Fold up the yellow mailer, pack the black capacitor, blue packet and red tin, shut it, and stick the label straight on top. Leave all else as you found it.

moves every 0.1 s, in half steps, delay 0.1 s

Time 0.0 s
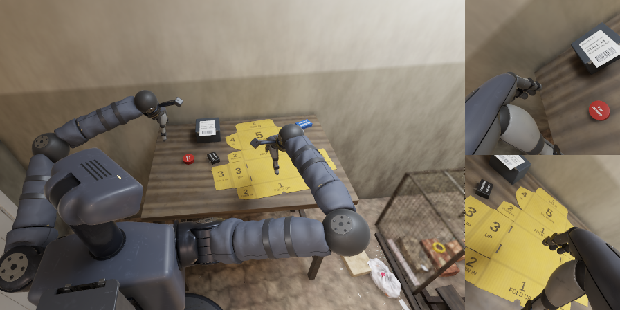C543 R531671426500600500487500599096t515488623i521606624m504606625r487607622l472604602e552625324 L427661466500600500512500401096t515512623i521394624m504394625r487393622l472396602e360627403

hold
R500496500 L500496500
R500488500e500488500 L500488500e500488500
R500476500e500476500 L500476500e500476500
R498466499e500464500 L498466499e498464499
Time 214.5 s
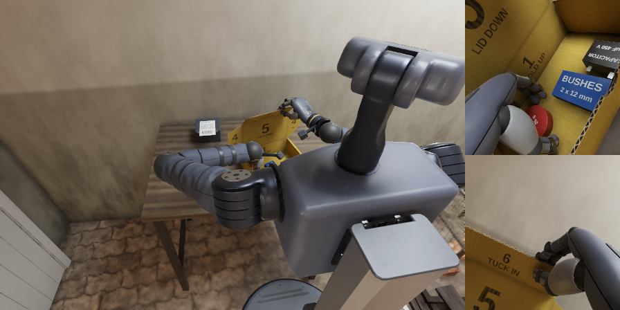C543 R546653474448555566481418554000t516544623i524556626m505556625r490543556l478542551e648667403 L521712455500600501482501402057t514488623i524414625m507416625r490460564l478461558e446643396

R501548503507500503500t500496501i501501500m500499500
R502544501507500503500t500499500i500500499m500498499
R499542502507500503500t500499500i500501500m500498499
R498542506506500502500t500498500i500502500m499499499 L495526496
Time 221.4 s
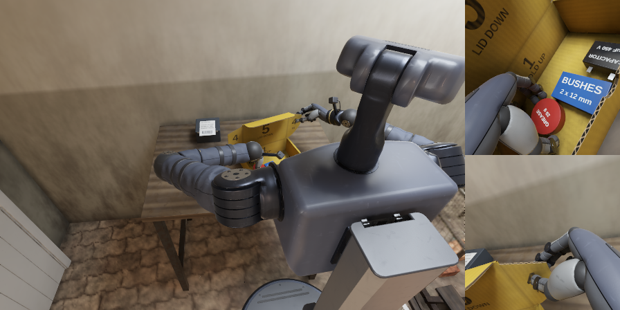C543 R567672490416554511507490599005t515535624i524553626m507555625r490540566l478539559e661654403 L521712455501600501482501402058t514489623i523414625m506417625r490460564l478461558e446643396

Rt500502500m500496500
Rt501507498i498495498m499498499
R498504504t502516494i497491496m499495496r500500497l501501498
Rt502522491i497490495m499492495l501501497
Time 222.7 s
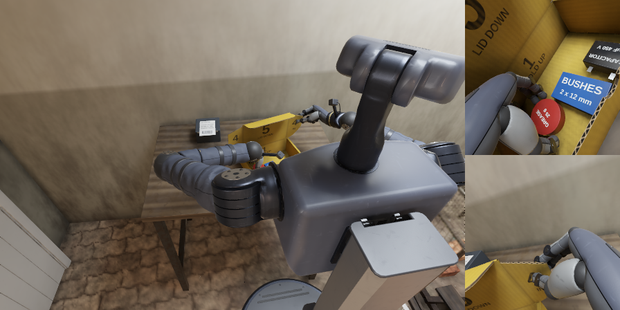C543 R568673486418553520518491598000t515538623i525549625m505553625r490540558l479540553e659663396 L521712455500600501482501402058t514489623i523415625m506417625r490460564l478461558e446643396

R484504465498524504500m500490495r500501499l500501499
R478502465499520502500t502514495i497493497m500492496
R476502468499512502500t501505499i499497499m500498499
R479502474499508502500t499499500i500499500m500502501r500499500l500499501
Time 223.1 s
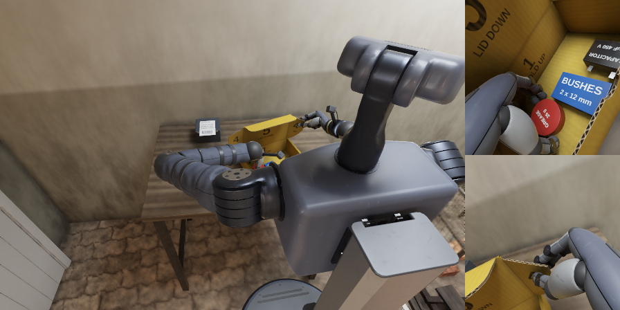C543 R568673480421552533533491594000t515538623i525550626m506552624r490541557l478541552e655671390 L521712456500600501482501402058t514490623i523415625m506418625r490460564l478461558e446643396

R479504478499504502500t499499499i500500499m500504501
R478502480499502502500t499501499i499497499m500502501
R475502483t499501499i499498498m499502500
R473500487500496500500t499498499i499501499m499505500
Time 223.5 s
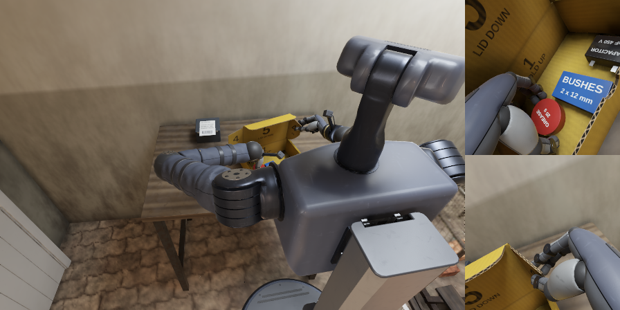C543 R565673476422551536538492592005t515534624i526554626m506554625r490540557l478540552e652675386 L521712456500600501482501402058t514489623i523415625m506417625r490460564l478461558e446643396

R469502487500492500500t498489500i499515499m500513500r500499502l500500502
R468502489500490500500t498495500i499507498m501506501r500501505l500500503
R468502489500490500500t499488500i499512496m501510500r500500504l501499503
R469502491499490497500t500497500i497505496m501504500r500499503l501500502
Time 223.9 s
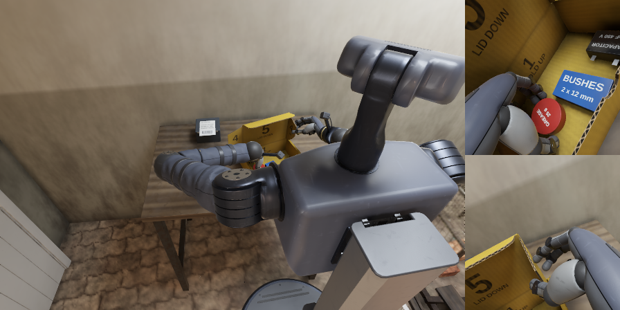C543 R561673473421551534535492593024t514527624i526568626m506564625r491540559l478540554e650676386 L521712455500600501482501402058t514489623i523415625m506417625r490460564l478461558e446643396

R470502494t501494500i496509497m500509500r500500502l500500502
R472502495500496500500t501498500i496505499r500500502l500500502
R477504497r500500502
R491504501500496500500i498499501m500502500r500500502l500500502
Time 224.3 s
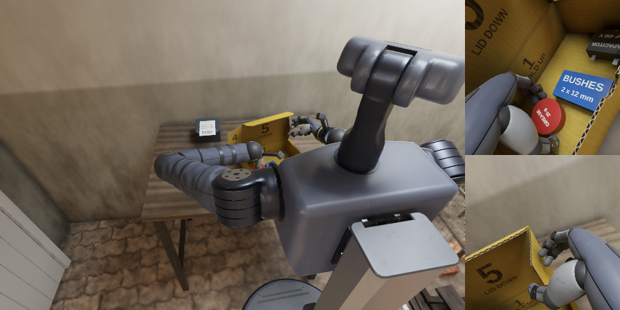C543 R556673471420552532532491594040t515521624i522580622m506572625r491540563l478540557e648677388 L521712455500600501482501402058t514489623i523415625m506417625r490460564l478461558e446643396

R518504508498488499500i500497502r500500502
R544504514499478497500i502498502r499501502l501499502e576438515
R558502522499472497500i503496502e593414522
R558502527499468497500t500501500i503496501m500499500e586400528
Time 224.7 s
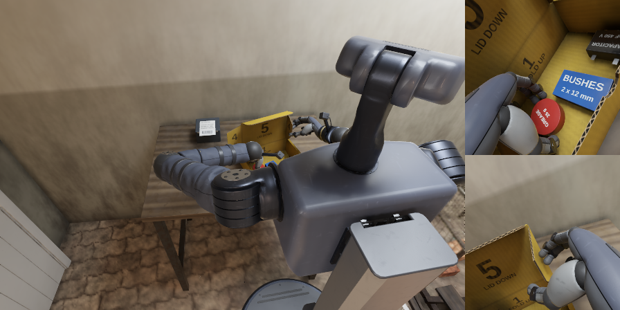C543 R559674472419552525524491597041t515520624i521579624m506573625r490540565l478539559e655672389 L521712455501600501482501402058t514489623i523414625m506417625r490460564l478461558e446643396

R552502531502468496500t500502500i501500500e572392535
R546500530502472494500t500505500i501500500m500497499r500500499l500500499e556392537 L496522494
R531500513501476487500t500499501i500504501m500503500e538412529 L496494494
R515502489500478478500t500487501i500510501m500513501r501500500 L497462492
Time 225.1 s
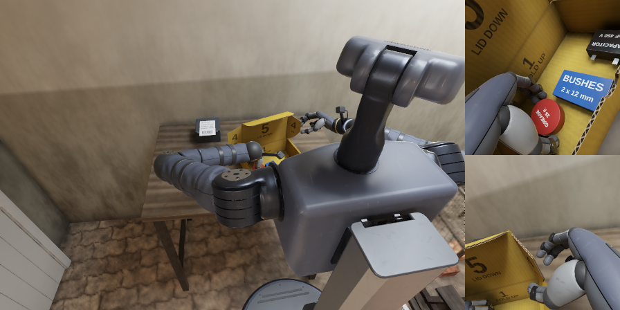C543 R572674477417556506500489599036t515523624i524577625m506572625r490540565l479539559e672646397 L521712455500600500482500402059t514489624i523414625m506416625r490460564l478461558e446643396

R504504471501480472500t500479500i500514500m500520500r500500501l500500501 L498422495t500503500i500499500m500498500r500500502l501500501
R501502466502480470500t500482500m500516500l500500501 L499400491t500494501i500505501m500504500e481450505
R501502466501480472500 L487408484503494493500t500487501i500513501m500512500e470454489
R502504468503480473500 L473426482506486485500t500487500i500512500m500512500
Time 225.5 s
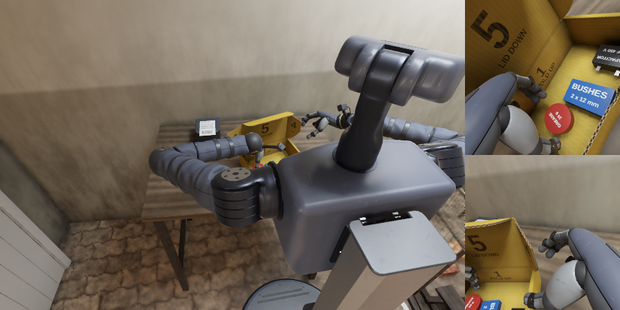C543 R573675471429571495483490598073t515503625i524591625m506591625r490540566l478539560e674638399 L521696453501600501483501401058t515489624i523416626m506416625r490460566l479461559e441635395

R500506470503478473500 L459456478507482477500t500490500i500512500m500512500
R497504471504478471500 L453474478509478473500t500496500m500505500
R495504472504478471500 L452486475511478474500t500498500i500506500m500505500
R493506471505478474500 L452486475511478474500t500496500m500504500
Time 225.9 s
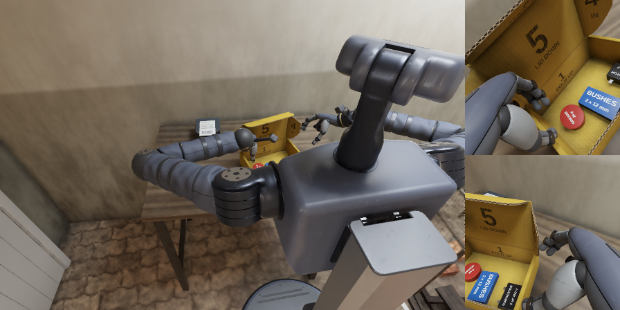C543 R574676465447584488467493594076t515501625i524592625m506592625r490540566l478539560e674635401 L513686449517598508498509400033t515478625i524430626m506429626r490460566l479461559e430634382

R491508475506478474500 L452486475512478472500t500497499i500503499m500502499
R488510477508478475500 L453488478510476472500t501489497i500506498m500505498r500500498l500500498
R483510480507476477500 L455488483509478473500t500499500i500499500m500501500r501500500l500501500
R477510482509476478500 L456486490511478474500i500498501l500500501
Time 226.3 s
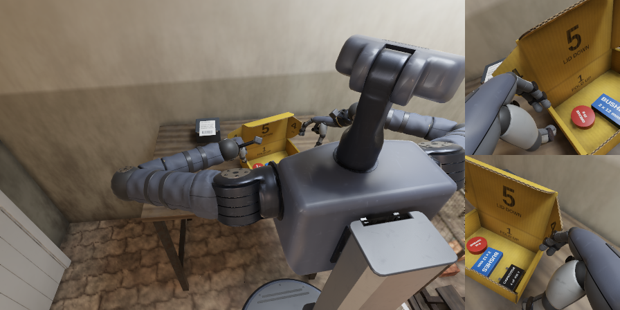C543 R573678460463592485453496588076t515501625i524592625m506592625r490540566l478539560e672634404 L504684445532593519515515402024t515473624i524435625m506433624r490460566l479461559e424634369

R472512484511476479500 L458486496511478474500i500497501r500500501l500500501
R469516487512474481500 L459488500510478472500
R465516490514474482500 L461486510510478472500
R465516490513474484500 L463486517511476474500e492492473
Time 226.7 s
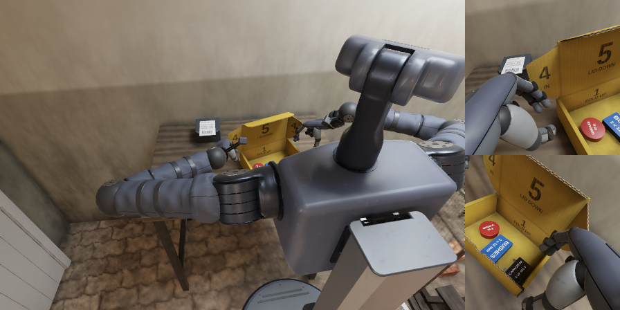C543 R568681456480597487437498578076t515501625i524592625m506592625r490540566l478539560e666635410 L496680444545583532533517407026t515474624i524433626m506433625r490460566l479461560e420632357

R463516491513474484500 L464486524511476474500
R461518494513474484500 L466486529512478472500
R455520509514476487500 L466486534512478472500
R452526527512480488500e444504539 L467486536511476474500
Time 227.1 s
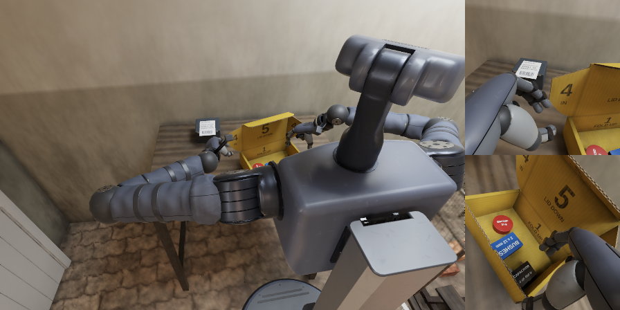C543 R561685455494600495423499564076t515501625i524592625m506592625r490540566l478539560e659637416 L489677450554570546551516416026t515474624i524433626m506433625r490460566l478461560e419631352

R454526543508488492500 L469486537509476473500
R462520549 L473486534509478473500
R480512533 L483492521507486483500
hold
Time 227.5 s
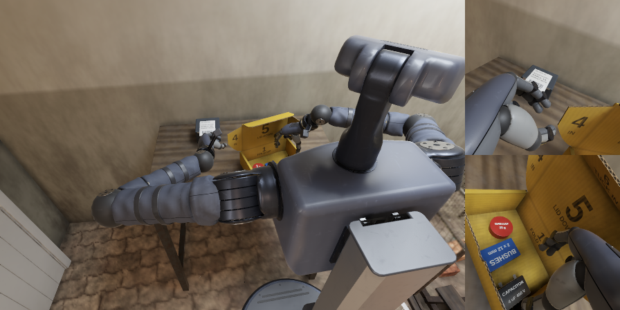C543 R552690463501600500417501556076t515501625i524592625m506592625r490540566l478539560e647639423 L482673458557556560567510427026t515474624i524433626m506433625r490460566l478461560e419634352

hold
hold
hold
hold
